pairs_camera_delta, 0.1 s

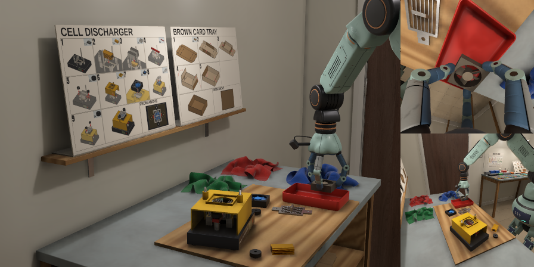R 364 143 1439, 2 98 19, 54 -17 83, 60, tips 0 -34 146, 35 20 146, -35 20 146. Base. Camera 495, -1 -98 -20

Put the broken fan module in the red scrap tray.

position x=+3 y=+12 z=+1 rotation rx=+0.0 ry=-0.6 rz=+0.4 grip=-15 thumb thumb_x=+0 thumb_y=+14 thumb_z=-5 index index_x=-24 index_y=-10 index_z=-7 middle middle_x=+23 middle_y=-11 middle_z=-7
